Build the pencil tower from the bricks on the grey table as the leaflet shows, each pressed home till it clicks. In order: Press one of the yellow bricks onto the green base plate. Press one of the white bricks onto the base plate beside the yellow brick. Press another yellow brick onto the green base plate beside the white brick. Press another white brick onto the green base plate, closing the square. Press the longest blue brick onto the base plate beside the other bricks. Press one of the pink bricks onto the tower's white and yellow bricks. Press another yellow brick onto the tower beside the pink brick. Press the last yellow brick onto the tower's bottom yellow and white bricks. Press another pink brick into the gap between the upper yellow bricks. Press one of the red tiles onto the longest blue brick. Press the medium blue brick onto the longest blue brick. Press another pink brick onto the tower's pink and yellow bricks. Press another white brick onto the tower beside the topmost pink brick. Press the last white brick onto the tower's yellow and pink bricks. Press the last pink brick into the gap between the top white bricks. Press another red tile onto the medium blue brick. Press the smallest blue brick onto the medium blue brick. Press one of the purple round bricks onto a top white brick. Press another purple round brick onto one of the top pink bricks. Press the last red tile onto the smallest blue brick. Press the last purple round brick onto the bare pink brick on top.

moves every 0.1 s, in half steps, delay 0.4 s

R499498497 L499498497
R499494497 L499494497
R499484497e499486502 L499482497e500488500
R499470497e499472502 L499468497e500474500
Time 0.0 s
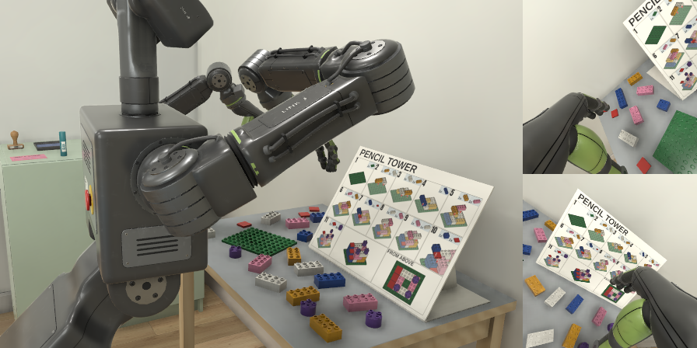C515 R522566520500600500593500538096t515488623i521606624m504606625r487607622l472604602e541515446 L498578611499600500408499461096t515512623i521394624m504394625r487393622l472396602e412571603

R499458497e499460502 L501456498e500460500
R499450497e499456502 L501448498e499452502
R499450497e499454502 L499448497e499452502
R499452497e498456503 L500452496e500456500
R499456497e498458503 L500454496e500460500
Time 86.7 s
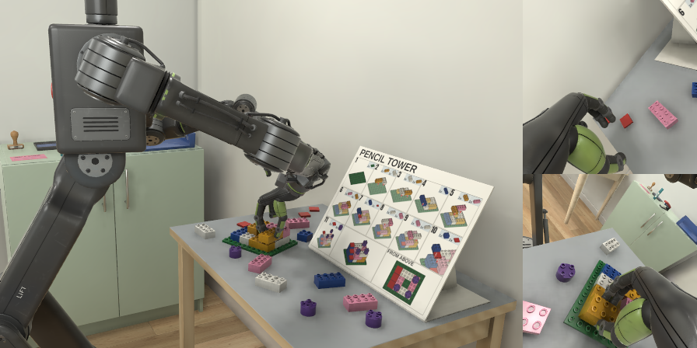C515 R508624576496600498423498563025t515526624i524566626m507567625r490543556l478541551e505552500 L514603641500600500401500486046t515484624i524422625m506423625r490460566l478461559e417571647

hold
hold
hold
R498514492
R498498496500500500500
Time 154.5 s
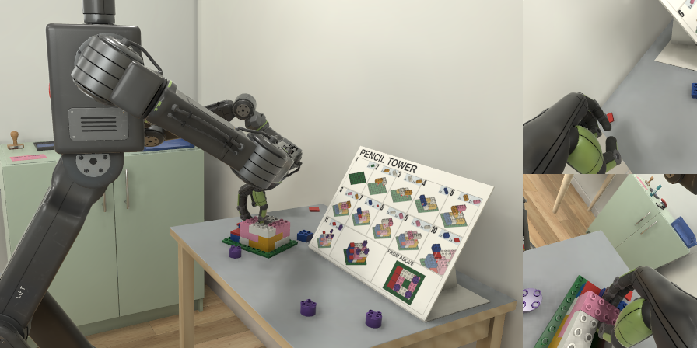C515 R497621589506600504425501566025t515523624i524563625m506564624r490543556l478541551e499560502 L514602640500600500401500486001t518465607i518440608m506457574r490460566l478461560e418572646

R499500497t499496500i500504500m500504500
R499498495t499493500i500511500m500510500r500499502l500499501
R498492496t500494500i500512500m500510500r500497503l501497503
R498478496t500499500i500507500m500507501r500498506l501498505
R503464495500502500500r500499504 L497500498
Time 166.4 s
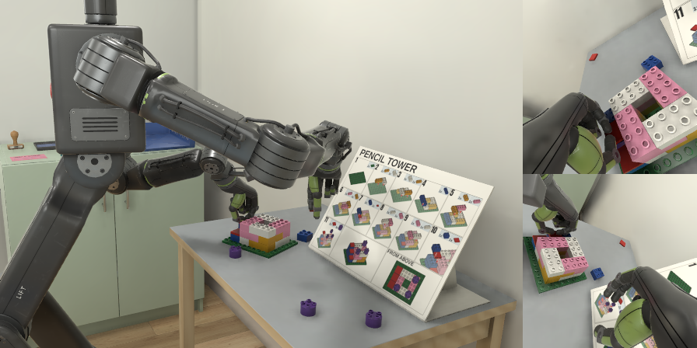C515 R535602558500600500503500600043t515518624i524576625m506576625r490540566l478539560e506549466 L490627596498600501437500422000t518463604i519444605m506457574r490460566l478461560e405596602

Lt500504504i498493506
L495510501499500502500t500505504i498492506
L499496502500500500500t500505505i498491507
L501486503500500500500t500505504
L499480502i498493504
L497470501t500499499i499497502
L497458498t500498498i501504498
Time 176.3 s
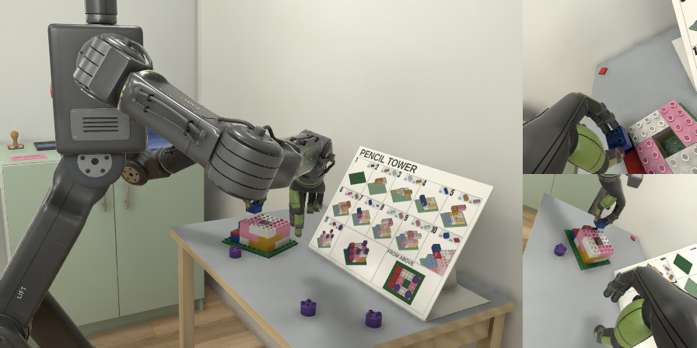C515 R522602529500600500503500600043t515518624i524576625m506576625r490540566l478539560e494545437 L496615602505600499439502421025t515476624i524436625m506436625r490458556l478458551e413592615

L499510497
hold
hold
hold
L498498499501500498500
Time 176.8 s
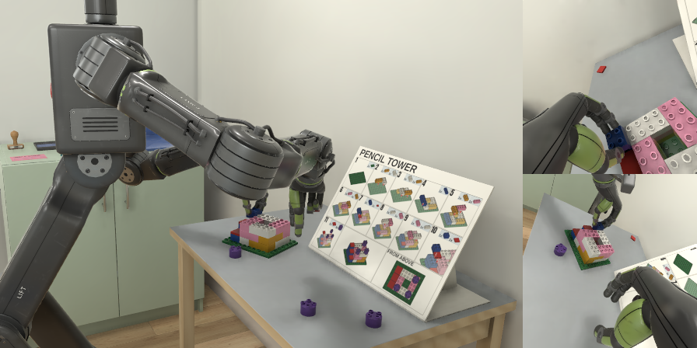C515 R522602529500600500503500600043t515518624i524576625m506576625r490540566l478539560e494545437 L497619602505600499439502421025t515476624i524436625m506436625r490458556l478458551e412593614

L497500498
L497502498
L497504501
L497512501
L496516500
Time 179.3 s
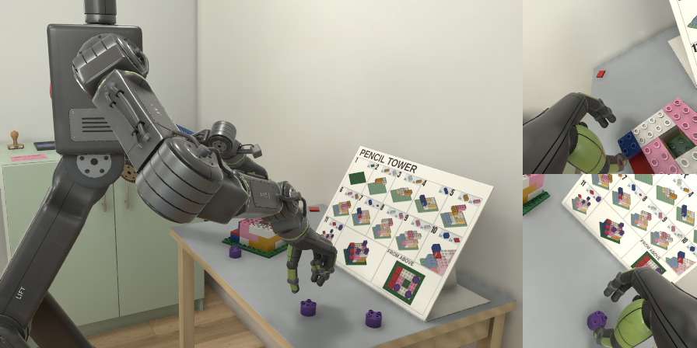C515 R526622497500600500581500559046t515516624i524577625m506577625r490540566l478539560e473547419 L496612609501600500426501432047t515485624i523423626m506423625r490460564l478461558e411589623

L495474566500544500500
L497482542500528500500
L498490520500514500500
hold
hold
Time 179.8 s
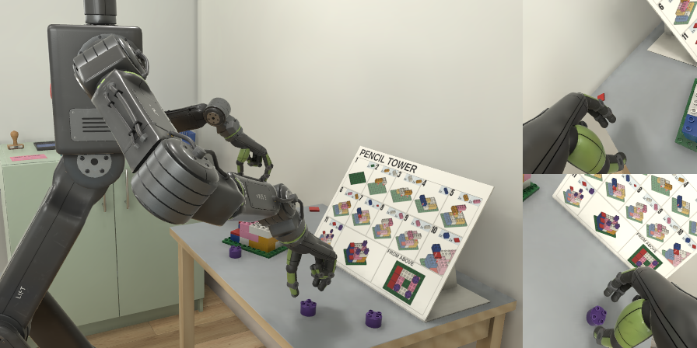C515 R526622497500600500582500557046t515516624i524577625m506577625r490540566l478539560e472548419 L495603634500600501402500482046t515484624i523423626m506423625r490460566l479461559e399567650

hold
hold
hold
R499498497
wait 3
R502514501
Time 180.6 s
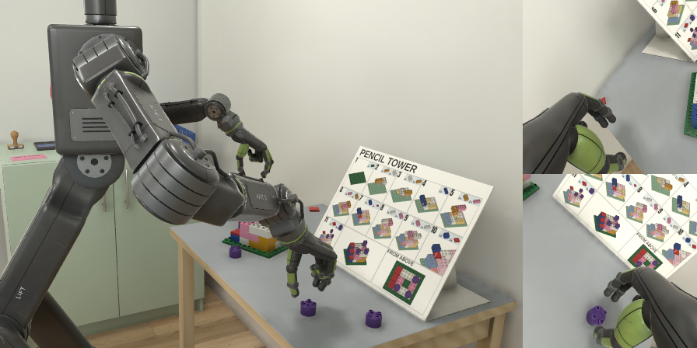C515 R526622496500600500582500558046t515516624i524577625m506577625r490540566l478539560e472548419 L495602636500600500401500485046t515484624i523423626m506423625r490460566l479461559e398564653

R502530504t500504500i500496500m500496500
R501536503t501509499i499496500m500496499l500500499
R500532500t500505500i500496500m500495500l501500500
R498524499t500504500i500496500m500495500
R498514499i500496500m500496500
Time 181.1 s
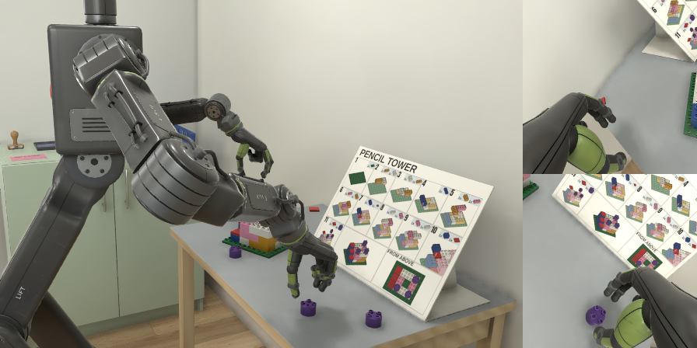C515 R526625497500600500582500558046t515516624i524577625m506577625r490540566l478539560e472549420 L495602636500600500401500485046t515484624i523423626m506423625r490460566l479461559e398564653

Rt500503500i500496500m500495500
Rt500503500i500496500m500495500
R497498501t500503500i500496500m500495500
Rt500499500i500496500m500501500
R497494501i500496500
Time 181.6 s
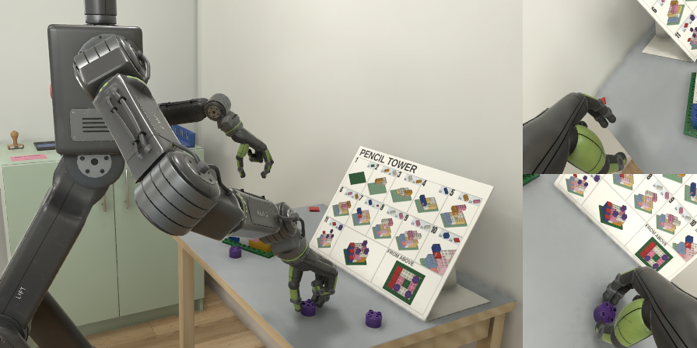C515 R527632497500600500582500557030t515524624i524570625m506569625r490540566l479539560e472553422 L495602636500600500401500485046t515484624i523423626m506423625r490460566l479461559e398564653

R497478501t500499500i500496500
R496462507t500503500i499500500m500498500
R488454541500496500500t501514497i499496499m500493498r500500498l500501498e517494510
R476454583500492500500t502519496i499494498m499491497r500500497l500500497e531516531
R466460612500488500500t501518495i499492497
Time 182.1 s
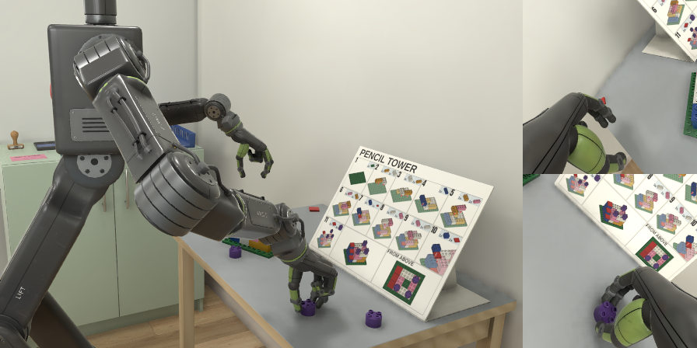C515 R527630497500600500582500558029t515522624i524564625m506568626r490540566l479539560e472552421 L495602636500600500401500485046t515484624i523423626m506423625r490460566l479461559e398564653

R463468622500488500500t501520494i499490497m499490496r500500497l501500497 L497500501
R461472625500486500500t502523493i499489496m500488495r500500497
R461472625500486500500i499488496l501501498
R462472623500486500500t502525492i498487496m500486495r499500497l500500498e545542599
R464472624500486500500l500500498e542532607
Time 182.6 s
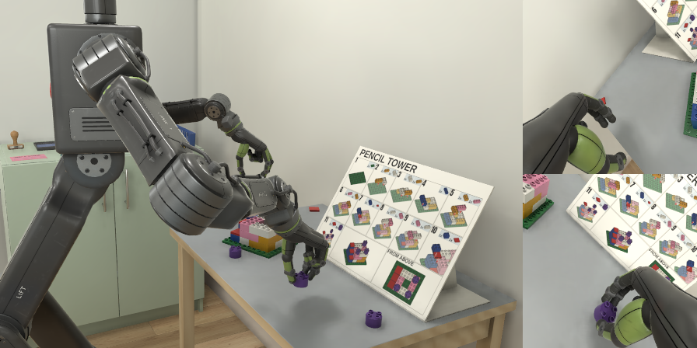C515 R520620519500600500577500563024t515526624i523565625m506567625r491540562l479539556e480558431 L495602636500600500401500485046t515484624i523423626m506423625r490460566l479461559e398564653

R464474624500486500500t502527491r500501497l500500498e537528613
R464474620501488498500i498487496r500501498l500501498e529522615
R466478605501490498500t503528490m499486494e519514603
R472484585500490500500t503529490r500501499l500501499
R484502553t503529489i498486495l500501499
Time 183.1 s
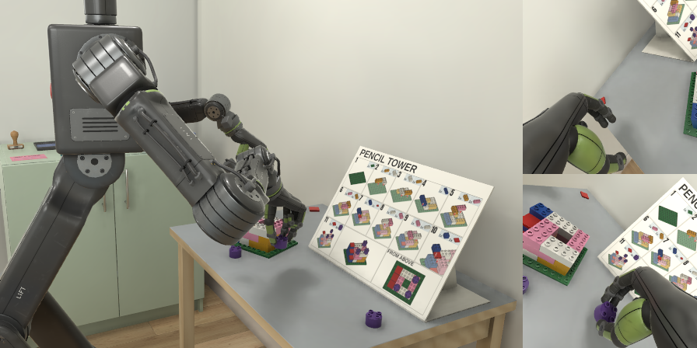C515 R511613553499600500568501573023t515526624i524564625m506566625r490540558l479540553e491569458 L495602636500600500401500485046t515484624i523423626m506423625r490460566l479461559e398564653

R491516525502496501500m500485494r500501499
R494512506t503530489i497485495m500484493r499501499
Rr499502499l500501500
R499498497t503531488
Rt503532487i498484494
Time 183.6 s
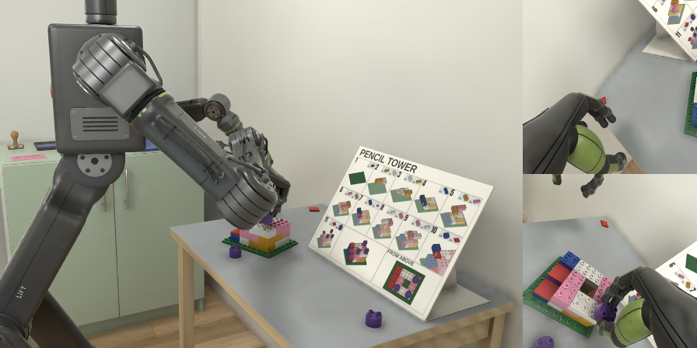C515 R505611573500600499563501577023t515527624i524564625m506566625r490541557l478541551e493572477 L495603636500600500401500485046t515484624i523423626m506423625r490460566l479461559e398564653

Rm500483493
Rt503533487i498483494
hold
R500498496
hold
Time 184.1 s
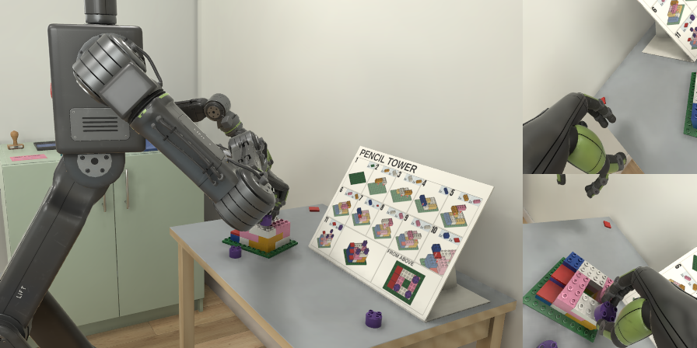C515 R505612573499600500563500578023t515527624i524564625m506566625r490543556l478542551e493572477 L495602636500600500401500485046t515484624i523423626m506423625r490460566l479461559e398564653

hold
hold
R502502501500504496500
R505506503499506493500
R503506502
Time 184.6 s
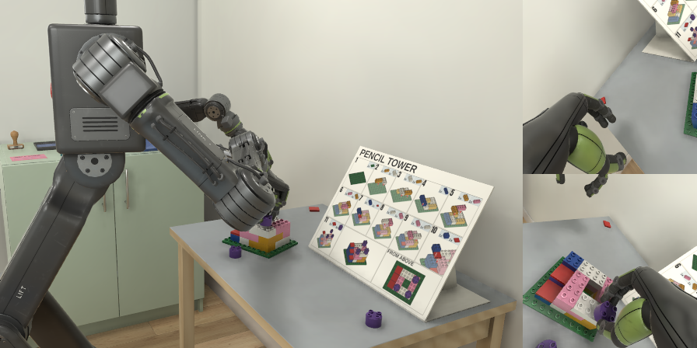C515 R505612573499600500563500578023t515527624i525563625m507566625r490543556l478542551e493572477 L495602636500600500401500485046t515484624i523423626m506423625r490460566l479461559e398564653

R501504498
hold
Rt505533487i496484494m498482492
hold
hold
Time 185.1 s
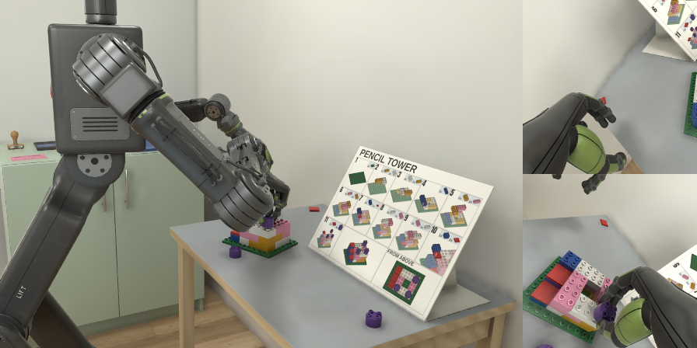C515 R506614574502600500565499576023t515527624i525563625m507566625r490543556l478542551e492573478 L495602636500600500401500485046t515484624i523423626m506423625r490460566l479461559e398564653

R499502497501498498500
R499508497
R499514495
R499518495497500501500
R498524492 L499498497
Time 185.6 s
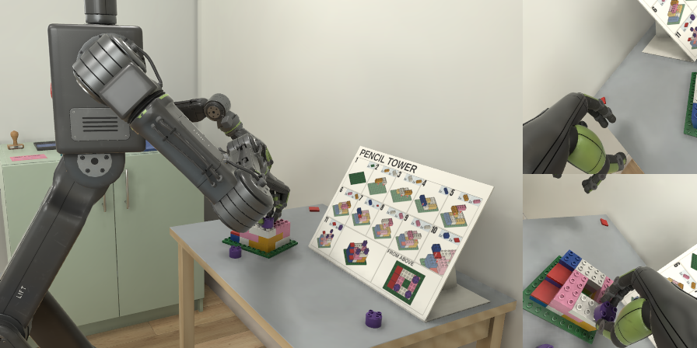C515 R506614573503600500564498576023t516527624i524563625m506566625r490543556l478542551e492573478 L495602636500600500401500485046t515484624i523423626m506423625r490460566l479461559e398564653

R498528492496502502500
hold
R497524489t504534486m499484493
hold
hold
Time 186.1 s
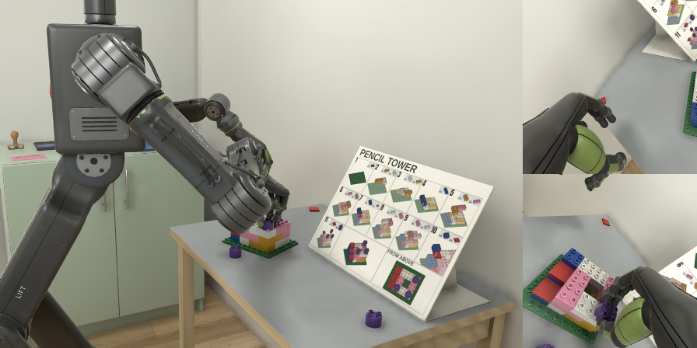C515 R506616574503600500564498577022t515527624i524563625m506565625r490543556l478542551e491573478 L495602636500600500401500485046t515484624i523423626m506423625r490460566l479461559e398564653

R499512493499500502500t503526491i498488496m500487495
R499502497t501509498i499496499m501495499
R499500497499500502500t500499500i500501500m500501500
R499500497t500497500i500503500m500503500
R499498497t500496500i500505500m500505500
R499494497t501489500i500513500m500512500r500498504l501498503
R498478499t501491500m501508500r500499504l500499503
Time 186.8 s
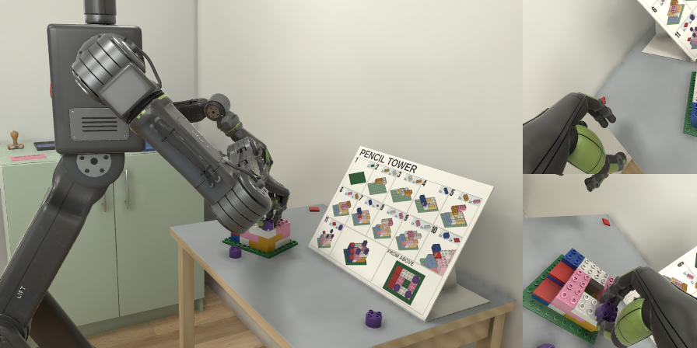C515 R506616574502600500564499577026t514525624i524565625m505567625r490543556l478542551e491573478 L495603636500600500401500485046t515484624i523423626m506423625r490460566l479461559e398564653

R495464497502496501500t501495500i500507500r500498507l500499504
R476454489502484501500r500500504l500499502
R454456476499470502500t500501500r500500503l501498504e520474472
R431482468499452502500r500500502l501499504
R418516462501442503500r500500502l501499503
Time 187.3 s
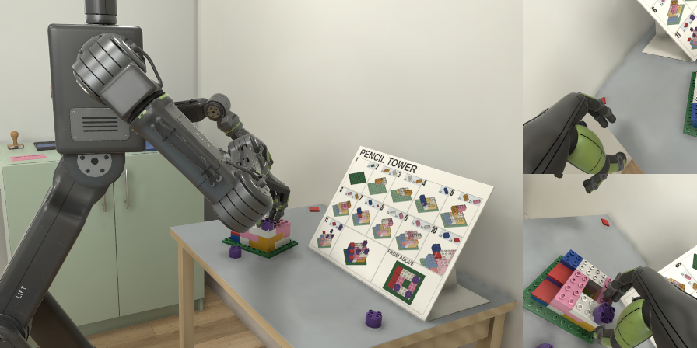C515 R505611573501600500562499578047t515515624i524578625m506577625r490541562l478541555e492572478 L495602636500600500401500485046t515484624i523423626m506423625r490460566l479461559e398564653

R429548467501446503500r500500502l500500502
R453566478501458503500l500500501
R476564489500476500500r500499501
R491546495500488500500
R498522499
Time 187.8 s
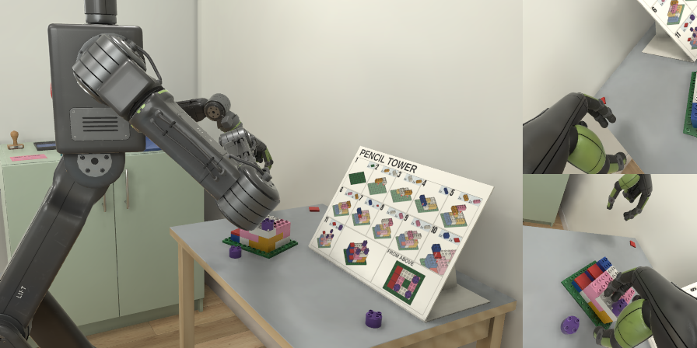C515 R488614566500600500523500597046t515516624i524578625m506577625r490541565l479539559e494569467 L495602636500600500401500485046t515484624i523423626m506423625r490460566l479461559e398564653

hold
hold
R499498497
R499502497
R498516499
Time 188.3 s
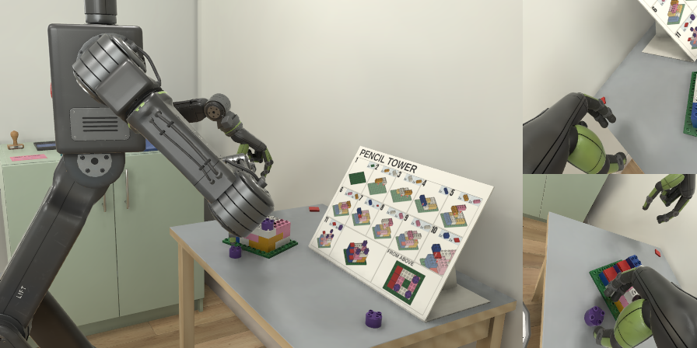C515 R486622565500600500514500599046t515516624i524578625m506577625r490540566l478539560e492570466 L495602636500600500401500485046t515484624i523423626m506423625r490460566l479461559e398564653

R497530501t500504500i500496500m500496500
R497536498t500508499i500497500r500500499l500500499
R498532499t500504500i500497500m500496500r500500501l501500500
R498522499t500503500i500496500m500495500r500500501
R498514499t500502501
Ri500496500m500495500
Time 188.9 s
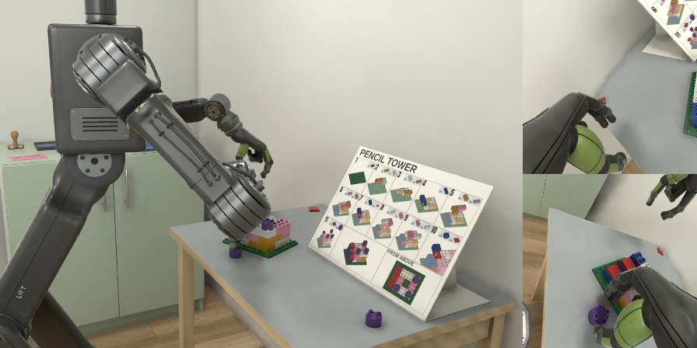C515 R486629565500600499514501599038t515521624i524575625m506574625r490540566l478539559e490572466 L495602636500600500401500485046t515484624i523423626m506423625r490460566l479461559e398564653

R499500497t500503500i500496500m500495500
Rt500504500i500496500m500495500
Rt500501500i500496500m500498500
R499496497t500499500i500496500m500501500
R499482497i500496501
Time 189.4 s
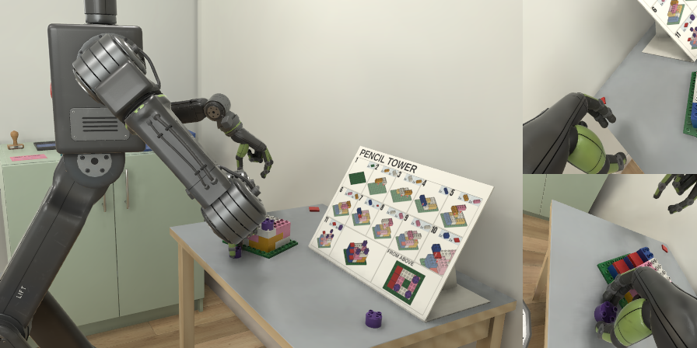C515 R486632565500600500514500599029t515524624i524569625m506567625r490540567l479539560e489573466 L495602636500600500401500485046t515484624i523423626m506423625r490460566l479461559e398564653

R500464500i500496501e513486501
R501440505500506500500i500494500e519482506
R506420513500512500500t500509499i499496499m500496499r500500499
R516416537500530500500t501519496i499493497m500492497r500500497l500500498
R525428561498548499500t502519495m500492497l500500497
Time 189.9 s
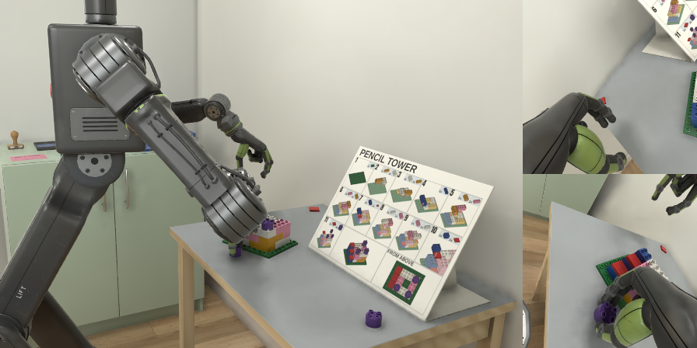C515 R486627566500600500515500599028t515522625i524564626m506568625r490540567l479539560e490572466 L495602636500600500401500485046t515484624i523423626m506423625r490460566l479461559e398564653

R527446566498552499500t502520494i499490496m500492497r500500497
R525462558500548500500t502523493i498488496m500490496r500500497l501500497
R518486540500538500500t503525491i497486495m499488495r500500497
R511506525501526498500t502524493i497488496m499489496r500500497l501501498
R506520510501514498500r500500497l500500498
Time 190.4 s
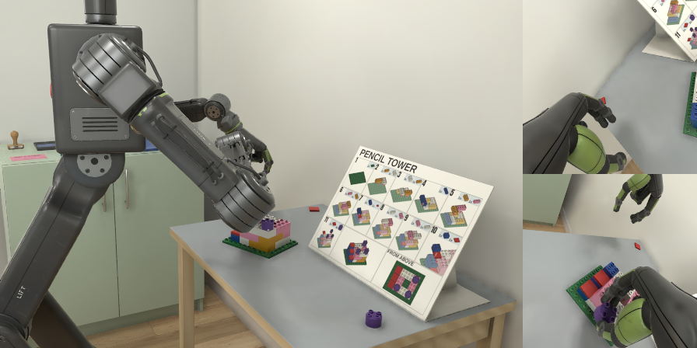C515 R491610577500600499544501590024t515526624i524563625m506566625r490540563l479539557e492572480 L495602636500600500401500485046t515484624i523423626m506423625r490460566l479461559e398564653

R499526502500508500500l500500498e493506505
R498518499r500501497l500500498
Rl500501498
hold
hold
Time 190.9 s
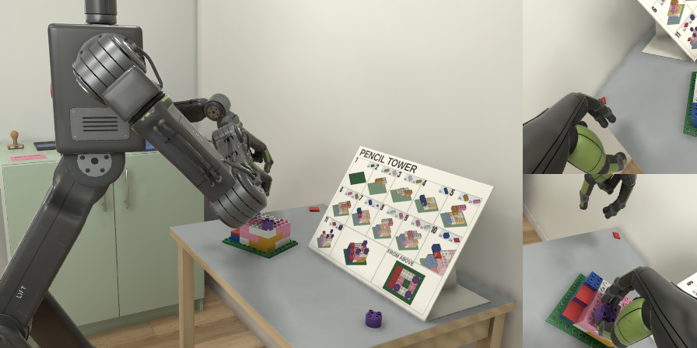C515 R494612583499600499563501578023t515526624i523563625m505566625r490540559l479539553e489575489 L495602636500600500401500485046t515484624i523423626m506423625r490460566l479461559e398564653

R495502497503500495500r500501499l500501499
R492506498505500491500
R492506498504500493500
R497504498r499502499l500501500
hold
hold
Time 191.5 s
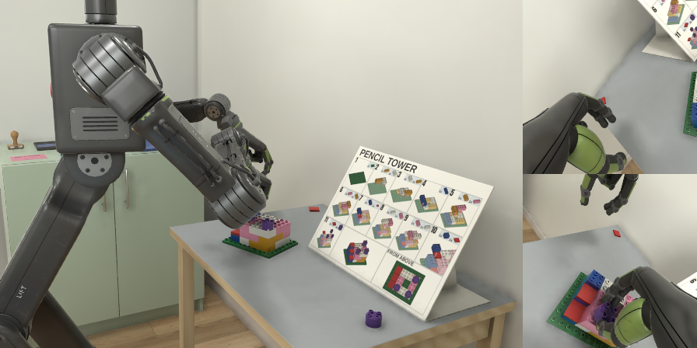C515 R494613584503600501563498577023t515526624i523563625m505566625r490541556l478541551e488576488 L495602636500600500401500485046t515484624i523423626m506423625r490460566l479461559e398564653

hold
R497502498501498498500
R498506496
R499512495
R499518495499502502500t502525491i498486495
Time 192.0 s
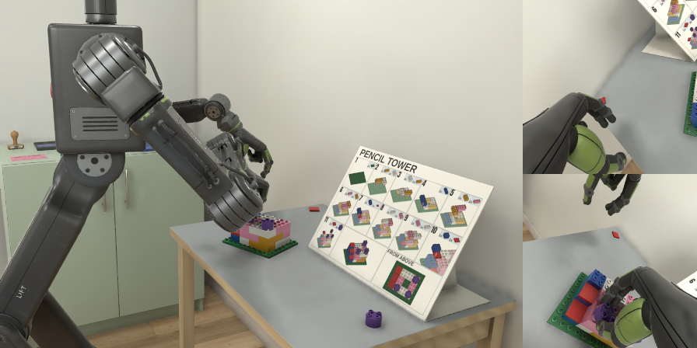C515 R494614584504600502563496577023t515526624i523563625m505566625r490543556l478542551e488577488 L495602636500600500401500485046t515484624i523423626m506423625r490460566l479461559e398564653

R499524493t503528490i498485495m500487495
R500526491t503531488i498483494m500485494
R499524490t503533487i498483493
R499524490495500501500t504533487
Ri497483494
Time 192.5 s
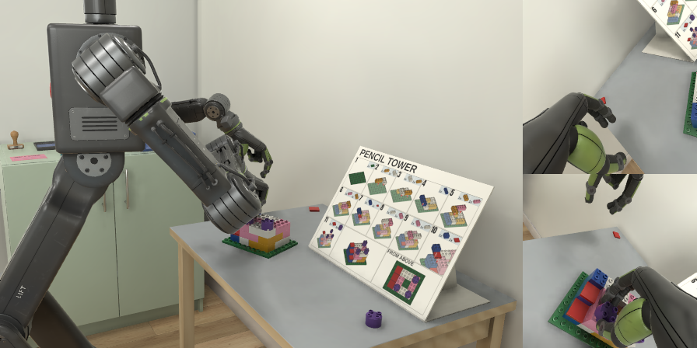C515 R494616584504600503563495577023t515526624i523563625m505565624r490543556l478542551e487577487 L495602636500600500401500485046t515484624i523423626m506423625r490460566l479461559e398564653

hold
hold
Lt500503501i500496501m500504498
Lt500511501i497486501m499520488
Lt500521500i495479500m499532468
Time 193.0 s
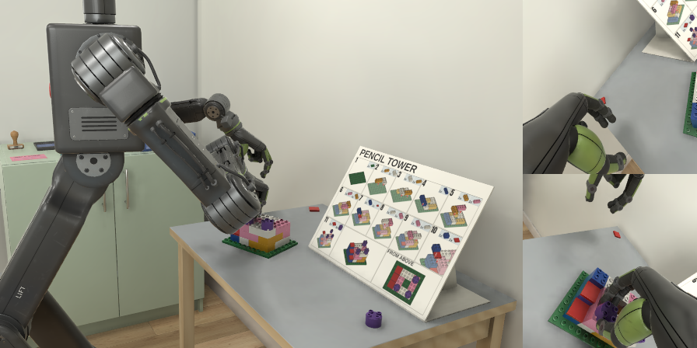C515 R494616584504600502563495578022t516527624i524563625m506566624r490543556l478542551e487577487 L495602636500600500401500485046t515484624i523423626m506423625r490460566l479461559e398564653

Lt500523498i494479498m500526459
Lt500517498i494486497m501513468
Lt500509498m501502483
Lm501500492
hold
hold
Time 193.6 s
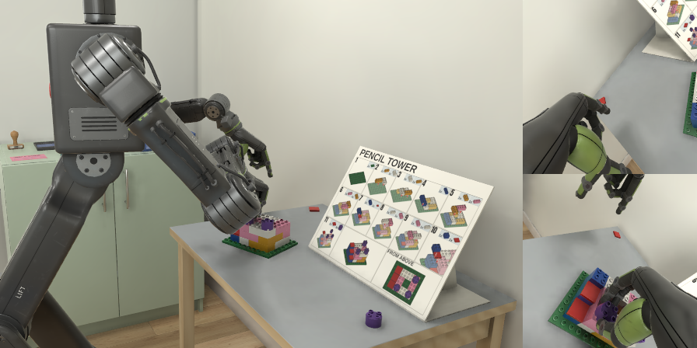C515 R494616584505600502563495578022t516527624i524563625m506566624r490543556l478542551e487577487 L495602636500600500401500485069t515511623i516396624m506457580r490460566l479461559e398564653

hold
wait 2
R499512495498502503500t501517495i499491497m500492497 L515506506502502501500t500484502i500516501
R499502497497502505500t499500500i500499500m500499500 L535518515504504500500t500483500i500517500
R498500499t500498500i500502500m500502500 L563532527506504501500t500486497i500514495
R499500497t500496500i500504500m500504500 L582542538509506500500t500491491i501513483
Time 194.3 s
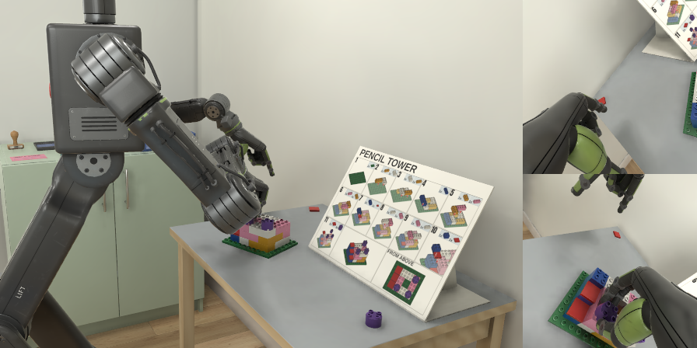C515 R494616584504600502563496578022t516527624i524563625m506566624r490543556l478542551e487577487 L495602636500600501401500486071t515512623i515396624m506456574r490460566l479461559e398564653

R498498496t500492500i500513500m500511500r500499502l500499501 L595548543512508500500t501489484i501511484
R499494497t500490500i499513500m500511501r501497503l501497503 L600554546512508500500t501490486i501505491
R498478499t500494500i499509500m500506501r500499505l500499504 L602556547512510500500t500495492i500502498
R501464494t500498500i500502500r500499504l500499503 L601554549514510499500t500497497i500502499
R520456470t500501500l500501504 L598552547513508498500t500497501i501504498m500500499r500500499
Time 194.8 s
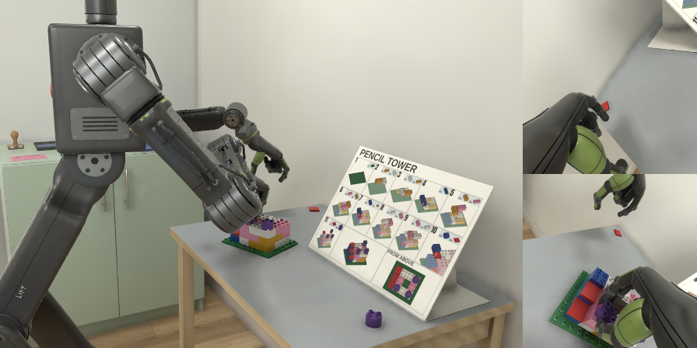C515 R494616584502600501563498577039t515519624i524572625m506574625r490542557l478541551e487577488 L515614646498600508400499491032t516487612i516423609m506456574r490460566l479461559e414569649

R541456440499500502500m501499500r500500502l501499504e532472447 L589548542513506498500t500498499i500501499m499500500r500499500
R558464418r500500502l501499504 L568534530511506497500r500500501
R567474407499500502500r500500502 L545522519508504498500t500500499r500500501
R563480409499500502500r500500502 L520510509
R556480419499500502500r500500502 Lm501500500
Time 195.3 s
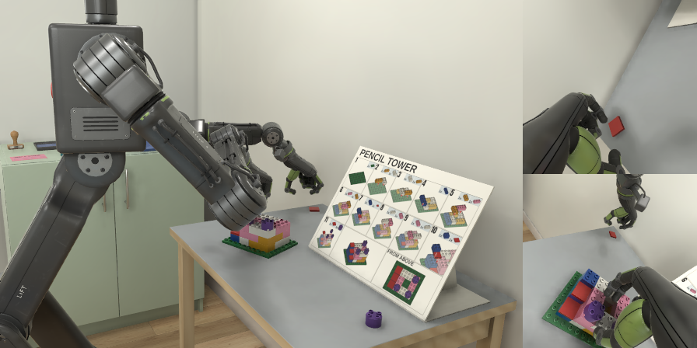C515 R498608578502600501563498577046t515516624i524577625m506577625r490541562l478540557e491574483 L539628658499599517400499498025t516482607i517426607m506456574r490460566l479461559e441570639

R541486440499500502500r500500502
R527490460
R514494480
hold
hold
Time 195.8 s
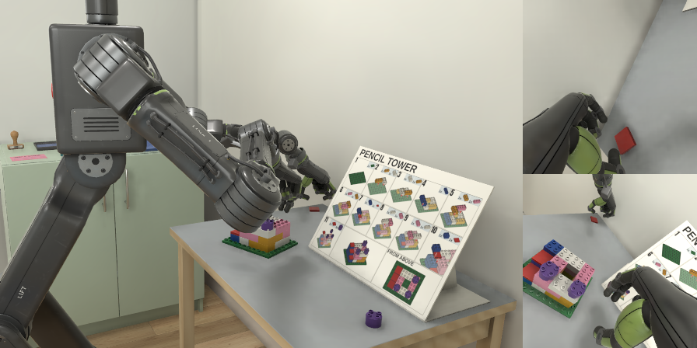C515 R514602555500600500563500577045t515516624i524577625m507577625r490540565l479539560e494566461 L545631661500598520400500500026t516482607i516425607m506456574r490460567l479461560e449567636

hold
hold
R498500499
L499494497
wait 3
L493512501
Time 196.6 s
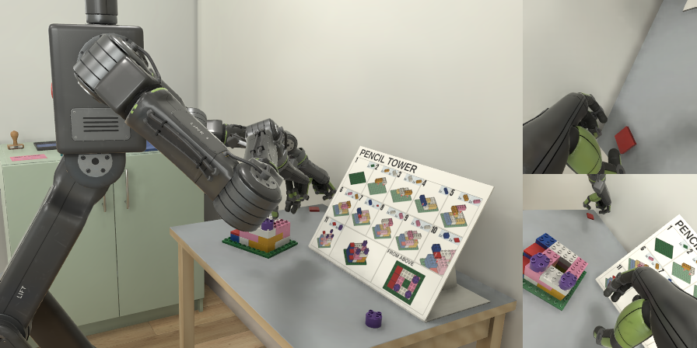C515 R515602554500600500563500577045t515516624i524577625m507577625r490541566l479539560e494565459 L545631661500598520400500500026t516482607i516425607m506456574r490460567l479461560e449567636

L490526501
L493534501
L497530501
L498522499
L498516496
